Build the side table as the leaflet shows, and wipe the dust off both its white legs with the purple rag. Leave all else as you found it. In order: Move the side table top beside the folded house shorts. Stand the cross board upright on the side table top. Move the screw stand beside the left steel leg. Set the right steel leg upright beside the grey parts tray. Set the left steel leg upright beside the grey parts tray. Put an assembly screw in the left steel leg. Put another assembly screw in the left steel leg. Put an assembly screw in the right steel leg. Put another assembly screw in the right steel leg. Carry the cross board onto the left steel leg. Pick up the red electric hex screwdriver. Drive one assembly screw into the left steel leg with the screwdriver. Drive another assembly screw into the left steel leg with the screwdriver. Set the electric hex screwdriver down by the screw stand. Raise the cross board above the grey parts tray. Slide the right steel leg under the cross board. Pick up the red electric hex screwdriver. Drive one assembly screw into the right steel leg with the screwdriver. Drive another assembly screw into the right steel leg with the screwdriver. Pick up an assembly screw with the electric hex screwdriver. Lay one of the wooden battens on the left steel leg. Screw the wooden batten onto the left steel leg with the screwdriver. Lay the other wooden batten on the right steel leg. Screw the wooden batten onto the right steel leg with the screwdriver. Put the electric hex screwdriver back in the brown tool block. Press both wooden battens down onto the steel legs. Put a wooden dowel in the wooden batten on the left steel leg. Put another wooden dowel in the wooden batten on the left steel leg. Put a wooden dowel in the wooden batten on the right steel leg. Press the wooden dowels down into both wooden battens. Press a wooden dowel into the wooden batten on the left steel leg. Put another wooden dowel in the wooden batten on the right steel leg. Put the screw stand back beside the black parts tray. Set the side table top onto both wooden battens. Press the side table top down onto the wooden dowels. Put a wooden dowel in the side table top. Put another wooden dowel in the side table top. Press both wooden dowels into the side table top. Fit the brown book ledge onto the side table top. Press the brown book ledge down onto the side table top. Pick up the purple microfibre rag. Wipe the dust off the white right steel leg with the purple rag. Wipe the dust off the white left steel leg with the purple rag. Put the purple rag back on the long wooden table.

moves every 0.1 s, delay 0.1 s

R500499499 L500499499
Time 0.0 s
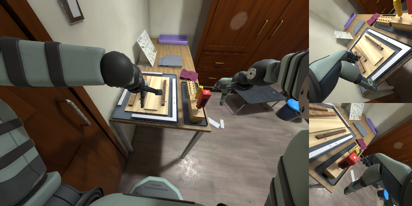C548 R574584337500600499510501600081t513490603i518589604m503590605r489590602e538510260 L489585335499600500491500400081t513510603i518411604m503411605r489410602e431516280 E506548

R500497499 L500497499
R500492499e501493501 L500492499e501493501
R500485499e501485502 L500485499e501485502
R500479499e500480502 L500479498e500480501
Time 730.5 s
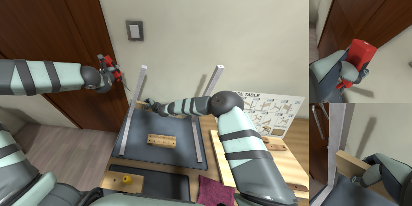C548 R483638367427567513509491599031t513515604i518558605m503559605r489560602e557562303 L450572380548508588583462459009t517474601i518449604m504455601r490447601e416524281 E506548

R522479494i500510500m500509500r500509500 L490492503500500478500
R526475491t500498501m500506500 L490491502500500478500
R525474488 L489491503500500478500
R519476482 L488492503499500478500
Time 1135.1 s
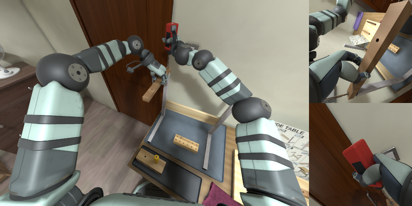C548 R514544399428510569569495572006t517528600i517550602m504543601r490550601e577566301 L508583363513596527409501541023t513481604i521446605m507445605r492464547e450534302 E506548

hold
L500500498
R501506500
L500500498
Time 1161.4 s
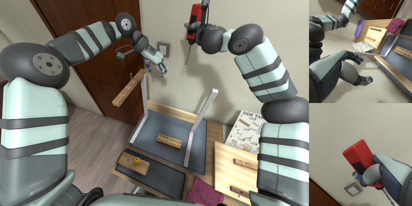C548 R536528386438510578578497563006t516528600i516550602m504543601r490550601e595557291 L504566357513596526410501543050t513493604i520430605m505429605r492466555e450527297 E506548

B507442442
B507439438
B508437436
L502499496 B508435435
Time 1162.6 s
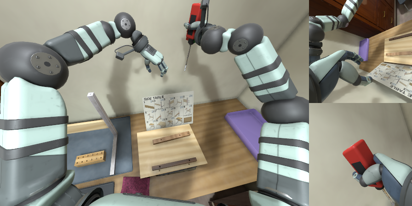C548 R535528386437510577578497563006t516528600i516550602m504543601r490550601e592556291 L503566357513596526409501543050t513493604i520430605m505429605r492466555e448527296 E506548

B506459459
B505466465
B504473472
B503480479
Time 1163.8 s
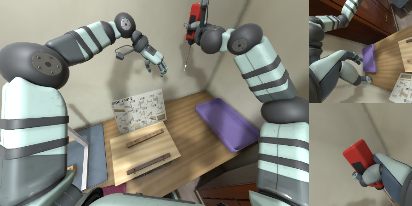C548 R535528386438510578578497563006t516528600i516550602m504543601r490550601e590557293 L503566357514595527409501542050t513493604i520430605m505429605r492466555e445527296 E506548

L498512494500502500500t500492500i500503500m500503500
L495527489500504500500t500498500i500502500m500501500
L494541485500506500500t500494500i500503500m500503500
L493550482501508500500t500502500i500500501m500501500
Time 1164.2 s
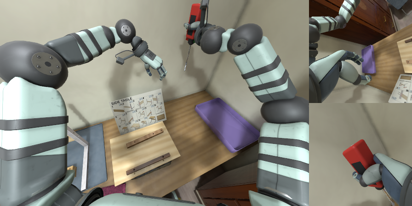C548 R535528386438510578578497563006t516528600i516550602m504543601r490550601e589557293 L503572355514596526411501545044t513488604i520431605m505431605r492466555e445526295 E506548

L494554481501509500500i500499500
L494556480500509500500i500499500m500499500
L494556480500509500500
L494556481500509500500
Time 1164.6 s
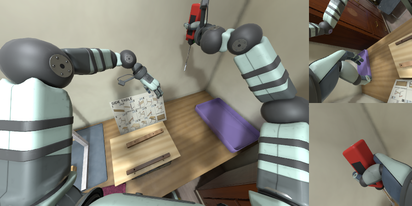C548 R535528386438510578578497563006t516528600i516550602m504543601r490550601e589557293 L500599347518595524418501558046t513490604i520431606m505432605r492466555e452527295 E506548

L493556481500508500500
L493556481500508500500
Ri500479491m500496498r500496499 L493556482500509500500
L491556484500510500500
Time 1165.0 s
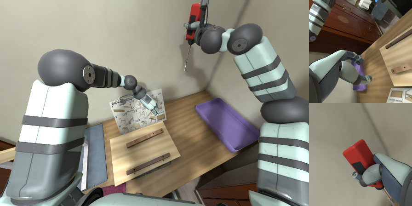C548 R535528386438510578578497563006t516528600i516550602m504543601r490550601e589557293 L497624339521595522427501568046t513490604i520431606m505431605r492466555e458536302 E506548

L488556487501511500500
L485556491501512500500
L482557494500512500500
L480556495500513500500
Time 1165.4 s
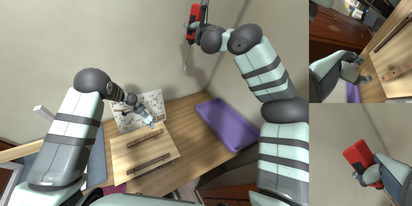C548 R535528386438510578578497563006t516528600i518550602m504543601r490550601e589557293 L493646334524595519438501578046t513490604i520431606m505431605r492466555e459548308 E506548

L481555496501513501500
L484551497501510501500
L488546498501507500500
L492537499501504500500
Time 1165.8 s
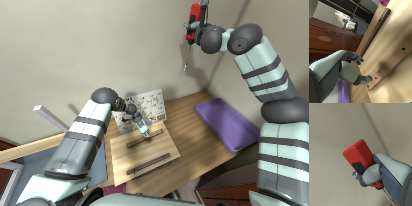C548 R535528386438510578578497563006t516528600i518550602m504543601r490550601e589557292 L485673333527595514454500589046t513490604i520431606m505431605r492466555e456575314 E506548

L496528500
L498518501
L499509500500500500500
L500502499
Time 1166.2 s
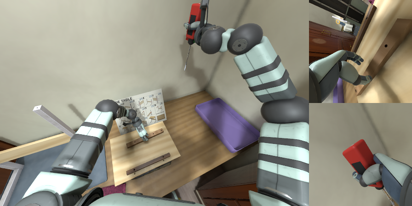C548 R535528386438510578578497563006t516528600i518550602m504543601r490550601e589557292 L483684333528595513456500590046t513490604i520431606m505431605r492466555e453585313 E506548

hold
hold
L500499498
hold
hold
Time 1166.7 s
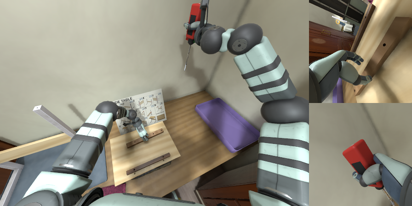C548 R535528386438510578578497563006t516528600i518550602m504543601r490550601e589557293 L483685334528595513456500590046t513490604i520431606m505431605r492466555e453585314 E506548

hold
hold
hold
L501498498
hold
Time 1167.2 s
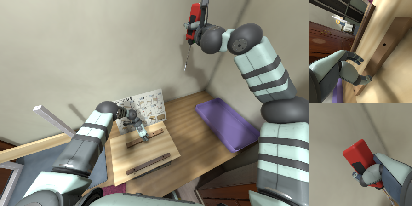C548 R535528386438510578578497563006t516528600i518550602m504543601r490550601e589557293 L484685334528595513456500590046t513490604i520431606m505431605r492466555e453585314 E506548

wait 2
L500500498
L501502498
L502506497501501500500
L503509497
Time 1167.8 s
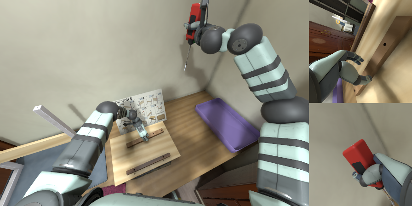C548 R535528386438510578578497563006t516528600i518550602m504543601r490550601e589557293 L484686333528595513457500590046t513490604i520431606m505431605r492466555e454586313 E506548

L503510498500501500500
L502511498500501500500
L500510498
L499508498
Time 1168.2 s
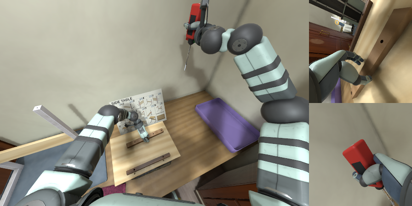C548 R535528386438510578578497563006t516528600i518550602m504543601r490550601e589557293 L485691333528595513458500591046t513490604i520431606m505431605r492466555e453592312 E506548

L499505498
L500502498
hold
hold
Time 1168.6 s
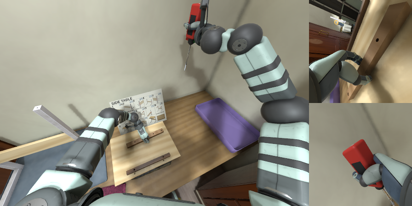C548 R535528386438510578578497563006t516528600i518550602m504543601r490550601e589557293 L485693333528595513458500591046t513490604i520431606m505431605r492466555e453594312 E506548

hold
Lt500496500i500503500m500503500
Lt500492500i500507500m500507500
Lt500489500i500510500m500510500
Lt500495500i500503500m500502500
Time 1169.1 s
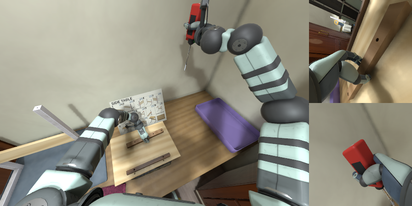C548 R535528386438510578578497563006t516528600i518550602m504543601r490550601e589557293 L485693333528595513458500591033t513483604i520438606m505438605r492466555e453594312 E506548

Lt502480495i499509498m500508497r500499499
Lt504465485i498517494m500516493r500500497
L500499498t506457474i497524491m499522490
Lt505460476r500500498
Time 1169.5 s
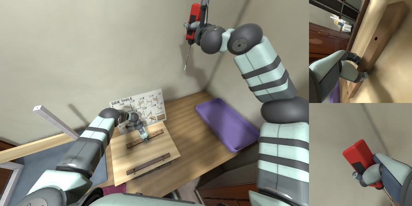C548 R535528386438510578578497563006t516528600i518550602m504543601r490550601e589557292 L485693333528595513458500591024t513476603i519440605m505440604r492466553e453594312 E506548

Lt505460476i498525490m499523490r500500498
Lt504463481i500524492m501521492r500500498
Lt503468485i500520494m502517494r500500498
L499499498t501473488i499517495m502514495r500500498
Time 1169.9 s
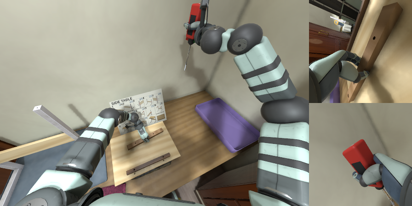C548 R535528386438510578578497563006t516528600i518550602m504543601r490550601e589557293 L485693333528595513458500591023t514477604i520440605m504441604r492466551e453594312 E506548

Lt500479493i499512497m500511497r500499498
Lt499487496i500509498m500507498r500499498
Lt498490498i500507499m500505499
Lt498492498i499506499m500504499r500499499
Lr500499499
L500494498t499488497i499507499m500505499
